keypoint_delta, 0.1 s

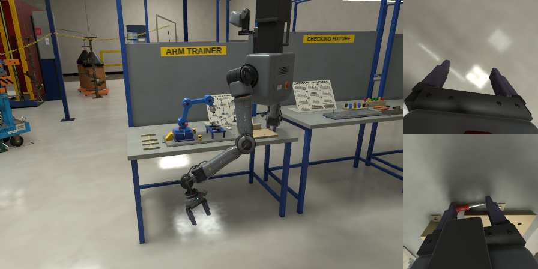R 572 683 2205, 0 100 0, 44 0 -90, 68. L -16 861 1232, 35 91 -24, -71 8 -70, 94. Base. Camera 1456, 0 31 95, 100 2 0

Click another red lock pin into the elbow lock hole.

R500499500504499490496499508 L500500500 B500500500
